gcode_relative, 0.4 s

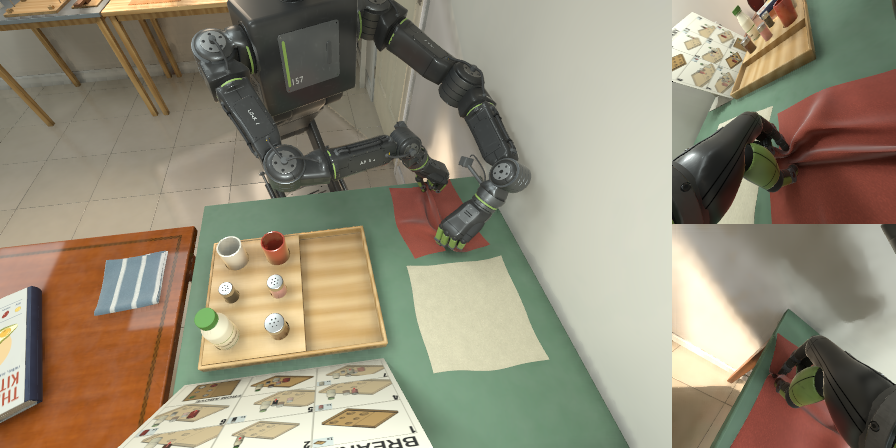R 422 193 773, 0 -1 -100, 40 92 -1, 0, tips 16 40 122, 17 54 123, 7 45 63, -10 43 56, -22 42 51. L 591 120 774, 1 1 -100, -3 100 1, 14, tips 16 -23 123, 17 -60 122, 6 -44 70, -10 -40 62, -21 -39 56. Base. Camera 829 -330 1465, -51 27 -82, 50 87 -3

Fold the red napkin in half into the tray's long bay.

T2 G91 G1 X-0.9 Y0.3 Z-0.8 A0.0 B0.0 C0.0 S0.0
T2 M100 (thumb) 0.9 -8.9 -1.7
T2 M100 (index) 1.5 8.6 -1.8
T2 M100 (middle) 0.1 0.0 -2.9
T2 M100 (ring) 0.1 0.1 -2.7
T2 M100 (little) -0.9 -0.9 -2.6
